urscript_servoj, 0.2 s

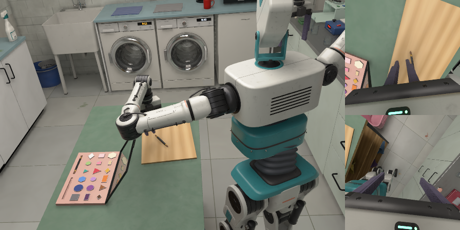R joints -2 131 36 106 -41 102 -144, 315 -307 392, 0 0 -100, 0 -100 0, 128. L joints 52 73 -52 108 81 -98 38, 394 402 67, -5 3 -100, 12 -99 -3, 25. Torso joints 396. Base. Camera -816 691 963, 79 -27 -55, -37 -92 -8
servoj([-0.0347, 2.2815, 0.6238, 1.8548, -0.7073, 1.7876, -2.5081]) # right
rq_move(0) # right
servoj([0.9006, 1.2755, -0.8991, 1.8892, 1.4067, -1.7027, 0.6643]) # left
rq_move(206) # left
set_torso([0.396])
set_base([0.000, 0.000, 0.0000])

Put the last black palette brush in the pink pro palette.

servoj([0.8456, 1.2978, -0.9005, 2.0182, 1.3972, -1.6272, 0.8347]) # left
set_base([0.000, 0.000, 0.0002])
